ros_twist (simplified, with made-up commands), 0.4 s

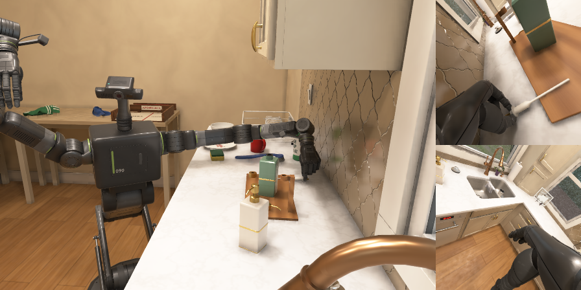R 372 -338 399, 0 0 -100, 100 0 0, 96, tips 15 -12 123, 21 106 124, 4 106 125, -13 107 122, -28 104 102. L 460 669 21, 3 -2 -100, -91 41 -3, 0, tips 15 -35 125, 16 -56 126, 6 -44 67, -9 -40 59, -21 -39 53. Base. Camera 1460 -192 546, -87 40 -29, 41 91 0

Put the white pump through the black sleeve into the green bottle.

right_twist: {linear: {x: 0.001, y: 0.000, z: 0.000}, angular: {x: 0.00, y: 0.00, z: 0.00}}
right_gripper: {position: 0.096}
right_thumb: {thumb_x: 0.000, thumb_y: 0.000, thumb_z: 0.000}
right_index: {index_x: 0.000, index_y: 0.000, index_z: 0.000}
right_middle: {middle_x: 0.000, middle_y: 0.000, middle_z: 0.000}
right_ring: {ring_x: 0.000, ring_y: 0.000, ring_z: 0.000}
right_little: {little_x: 0.000, little_y: 0.000, little_z: 0.000}
left_twist: {linear: {x: 0.001, y: -0.001, z: 0.101}, angular: {x: 0.13, y: -0.06, z: 0.01}}
left_gripper: {position: 0.000}
left_thumb: {thumb_x: 0.000, thumb_y: 0.000, thumb_z: 0.000}
left_index: {index_x: 0.000, index_y: 0.000, index_z: 0.000}
left_middle: {middle_x: 0.000, middle_y: -0.002, middle_z: -0.008}
left_ring: {ring_x: -0.002, ring_y: -0.004, ring_z: -0.004}
left_little: {little_x: 0.000, little_y: -0.003, little_z: -0.002}
cmd_vel: {linear: {x: 0.000, y: 0.000}, angular: {z: 0.000}}
